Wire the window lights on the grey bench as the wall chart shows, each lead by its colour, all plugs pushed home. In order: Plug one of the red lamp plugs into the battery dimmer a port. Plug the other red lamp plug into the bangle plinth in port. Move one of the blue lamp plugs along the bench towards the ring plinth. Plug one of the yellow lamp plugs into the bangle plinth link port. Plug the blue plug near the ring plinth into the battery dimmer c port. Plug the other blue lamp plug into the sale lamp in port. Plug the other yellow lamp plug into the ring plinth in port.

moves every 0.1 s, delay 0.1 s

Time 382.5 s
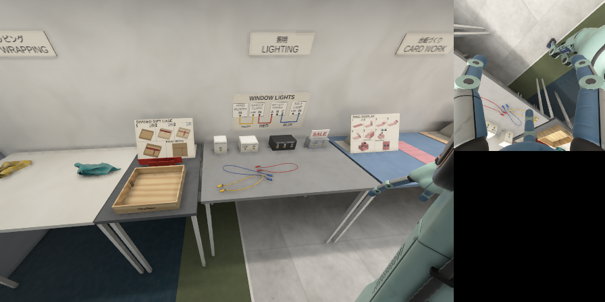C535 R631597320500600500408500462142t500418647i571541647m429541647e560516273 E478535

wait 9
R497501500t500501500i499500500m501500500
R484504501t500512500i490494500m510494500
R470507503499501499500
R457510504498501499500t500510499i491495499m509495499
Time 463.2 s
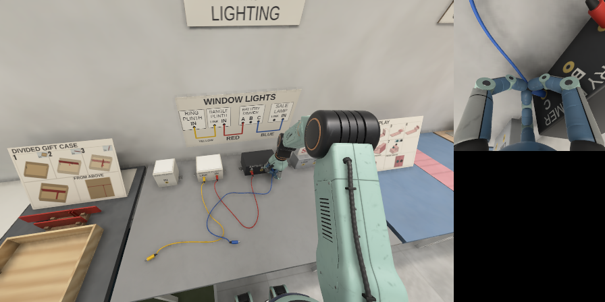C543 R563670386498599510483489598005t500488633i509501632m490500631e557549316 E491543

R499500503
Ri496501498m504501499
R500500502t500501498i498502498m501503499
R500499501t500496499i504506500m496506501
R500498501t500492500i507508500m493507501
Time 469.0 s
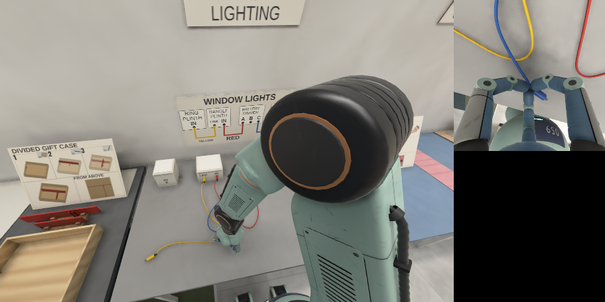C543 R502668300499600499600501506007t500490631i511505632m489505632e525524282 E491543

hold
R500501500
R500510500
R500519501
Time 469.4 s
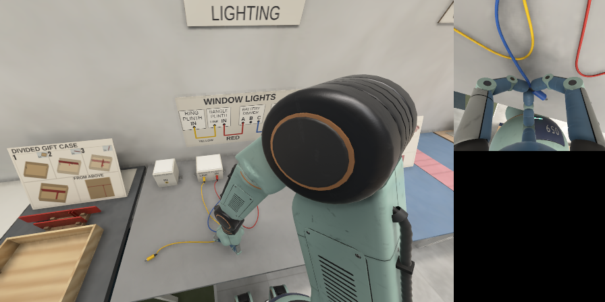C543 R502668300500600499600501506007t500490631i511505632m489505632e525524282 E491543

R500520501
R500516500
R500508500
hold
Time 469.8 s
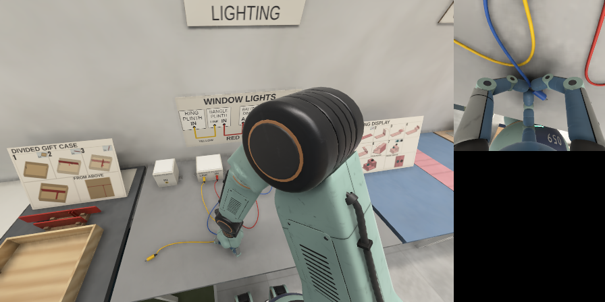C543 R502676300500600499600500506007t500490631i511505632m489505632e520529288 E491543

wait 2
Rt500498501i498500499m502500499
Rt500494501i502503500m497503500
Rt500491502i505505501m494505501
Ri506504501m494505501
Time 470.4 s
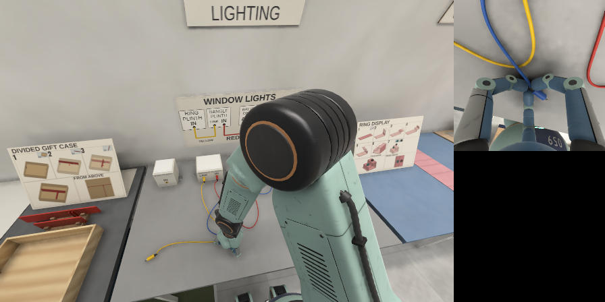C543 R502677300500600499600501506010t500488632i512506632m488505632e520530288 E491543

hold
Ri502501500
hold
hold
R500499500
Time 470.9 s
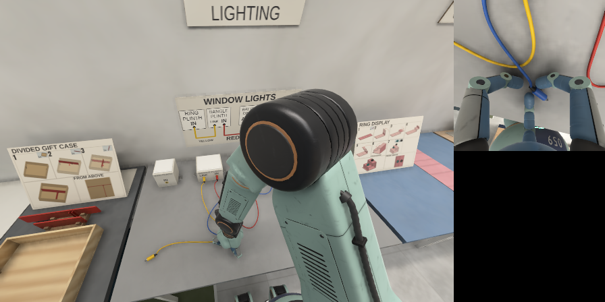C543 R502677300500600499600501506024t500481633i517510633m483510633e520530288 E491543

R500496500
R501486500
R501476501499501499500
R503468503495500499500
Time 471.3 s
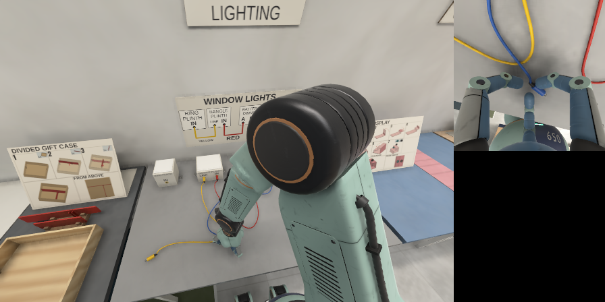C543 R503672300500600499600500506024t500480633i517510633m482510633e522527286 E491543

R503465505492500499500
R504469506491500499500
R504478505492500500500
R502488503
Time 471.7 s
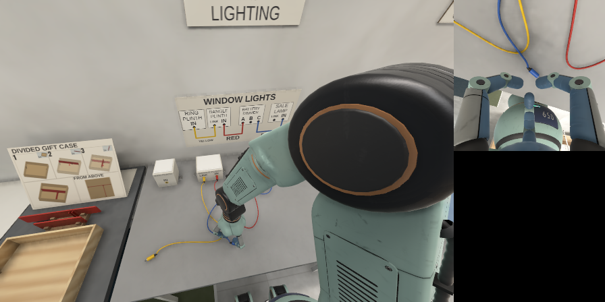C543 R504659302501599489600500506024t500480633i517510633m482510633e530520278 E491543

hold
hold
hold
hold
R499510499500505499500
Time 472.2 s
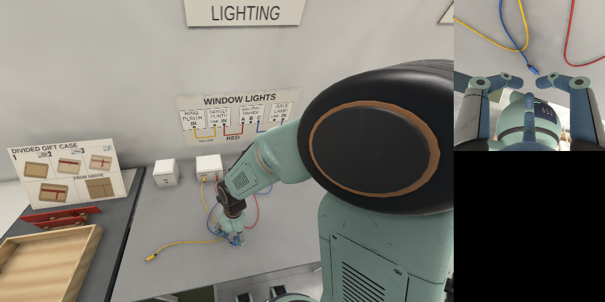C543 R504657302501599486600500505024t500480633i517510633m482510633e532519277 E491543

R497521497500510499500
R496527496500513500500
R496528496500513500500
R498528497500510500500
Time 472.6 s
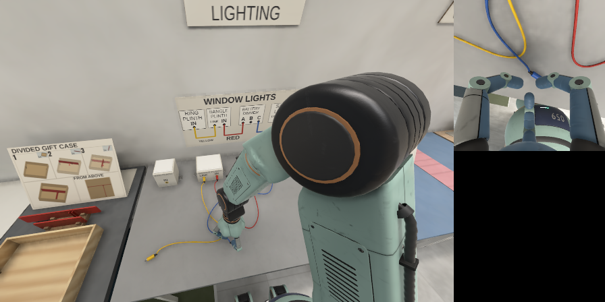C543 R503666301499599486599499490024t500480633i517510633m482510633e528523283 E491543

R499526498500506500500
R500520499
R500514499
R500507500
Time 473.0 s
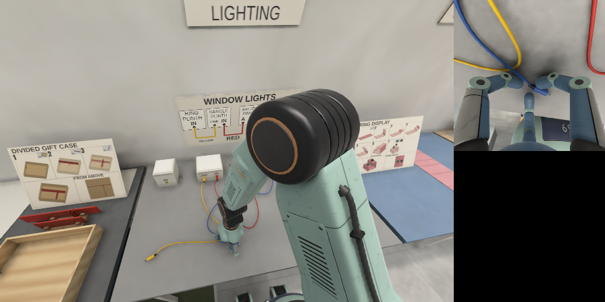C543 R503676300499599486598499482024t500480633i517510633m482510633e522530291 E491543

hold
hold
R500501498t500505500i497498502m505497500
R500500497501500500500
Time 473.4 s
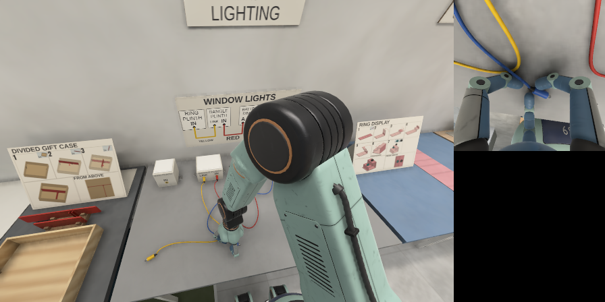C543 R503677300499599486598499482023t500481633i516510631m483510633e521531292 E491543

R501501498504500499500t500505500m505497499
R501502499507499499500t500504500i496498501m505497499
R501502500508499498500t500504500i496498501m505497500
R500502500508500498500t500499499i500501500m501500499
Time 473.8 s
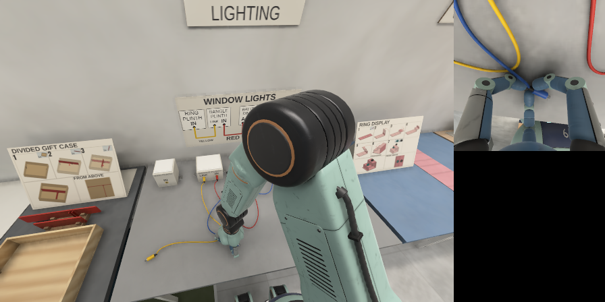C543 R503677300500600494599499483011t500487633i513506632m488506633e521531290 E491543

R498502500505500500500t500502498i496499498m505498497
R499501500t500503498i495498497m506497496
R500497500
R499492500
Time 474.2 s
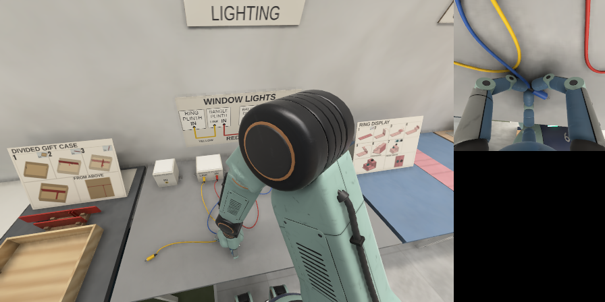C543 R503677300500600499599499483007t500489631i511506632m490505631e520530288 E491543

R499482500m503500499
R500474500
R500482499
R500494499t500501500
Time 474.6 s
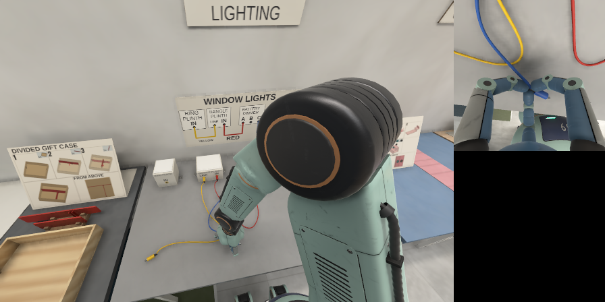C543 R503669300500600500599500483005t500490631i510505631m491504631e524525283 E491543

hold
Rm503499499
Ri496498498m504499499
R503499502500498500500
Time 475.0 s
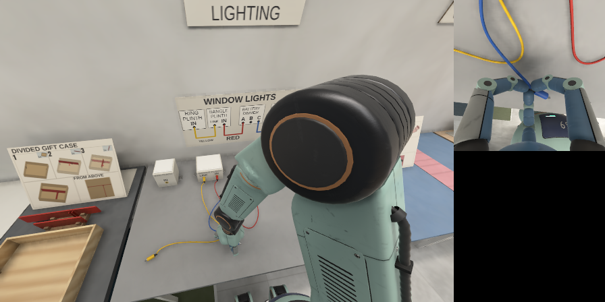C543 R503668300500600499599499483005t500490631i510506631m491504631e525524282 E491543

R515495508500492499500t500502499
R529490514499486499500
R540490519499482500500
R547493522499479499500
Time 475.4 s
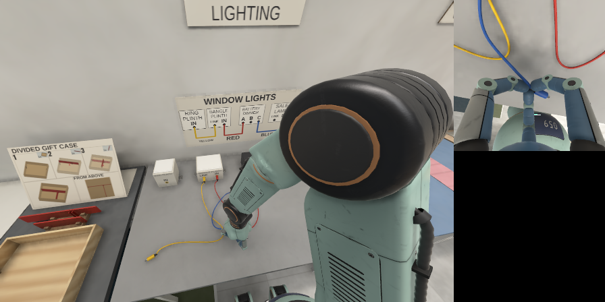C543 R512666305501600499600499498004t500491631i510505632m492503632e530522281 E491543

R549495524499478498500
R550496525499478498500
R549497525499478498500i496498498
R550498526500477498500
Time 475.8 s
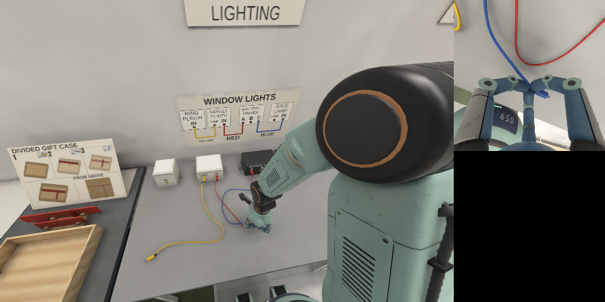C543 R533664315503600498595498530004t500491631i510505632m492503632e540521283 E491543

R550499526500477498500m504499498
R549499527500477497500
R549499527500478497500
R549499527500478497500
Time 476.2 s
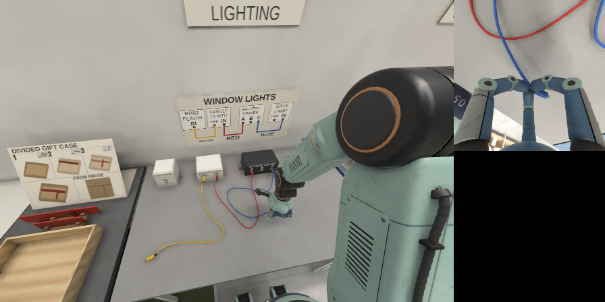C543 R554663327505600499579497561004t500491631i510505632m492503632e549523287 E491543

R548500528500477497500
R547500527500478498500
R548500529500477498500
R548501529501477497500
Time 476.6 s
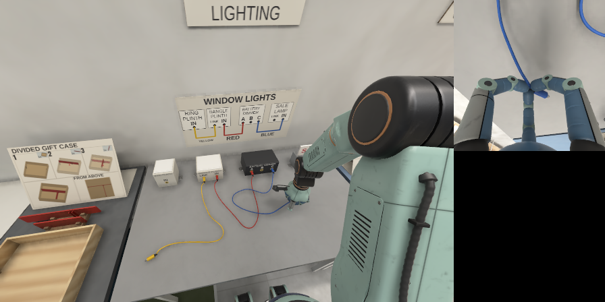C543 R575663339507600500555496584004t500491631i510505632m492503632e557526293 E491543

R547502530501478497500
R546502530501478498500
R546502531501478498500
R545502532501478498500
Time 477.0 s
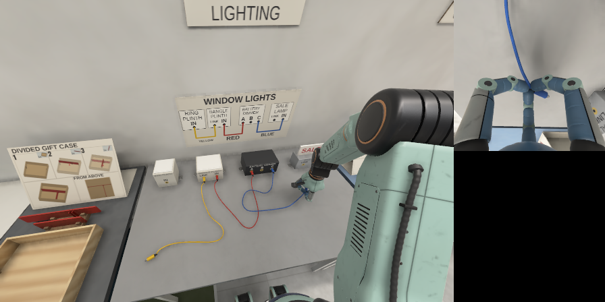C543 R596663353509600504523494597004t500491631i510505632m492503632e567532299 E491543

R543503533501478498500
R544504535501477498500
R542505537502477498500
R538505538502479499500
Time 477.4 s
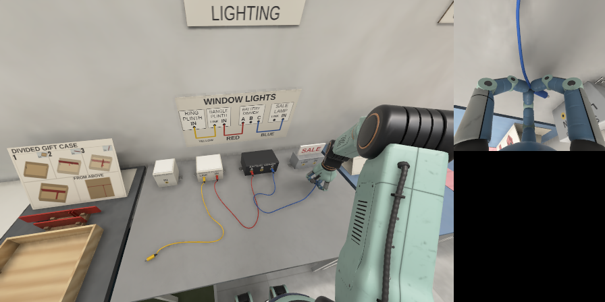C543 R615665368508599508489493599004t500491631i510505632m492503632e577542306 E491543

R533506540501486499500
R526508541501494499500
R516508536
R507507529
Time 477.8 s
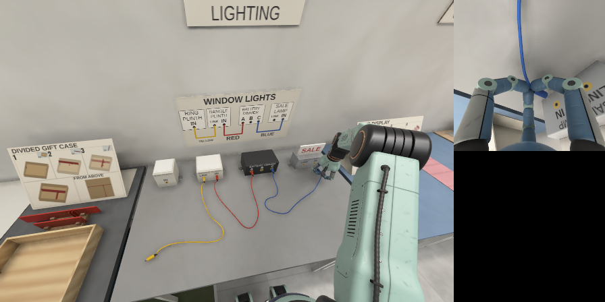C543 R628668385507599510472492596004t500491631i510505632m492503632e586558314 E491543

R501504516
hold
hold
R500500500
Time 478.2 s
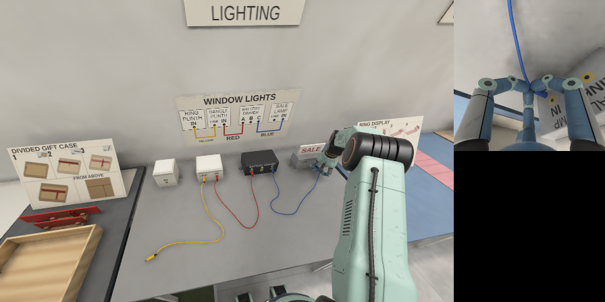C543 R629669391508599511472492596004t500491631i510505632m492503632e588566317 E491543

hold
R500500501501500500500
R501500503503499500500
R503500506504499501500
R502501507
